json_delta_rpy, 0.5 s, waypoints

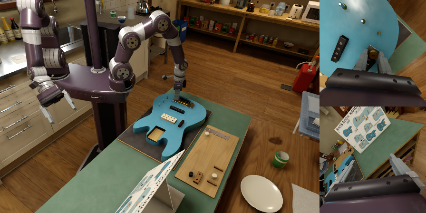R 377 44 1090, 48 72 -49, 64 -68 -37, 94. L -115 480 936, 1 -1 -100, -100 -8 -1, 31. Base. Camera 965 549 1684, -78 -12 -61, -20 98 6

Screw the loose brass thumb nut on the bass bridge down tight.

{"right": {"position": {"x": -0.3, "y": -0.2, "z": 0.1}}, "left": {"position": {"x": -0.5, "y": 0.0, "z": 0.0}, "rotation": {"roll": -0.2, "pitch": 0.3, "yaw": 40.2}, "grip": 0.18}, "base": {"forward": 0.0, "left": 0.1, "turn_left": 0.0}}
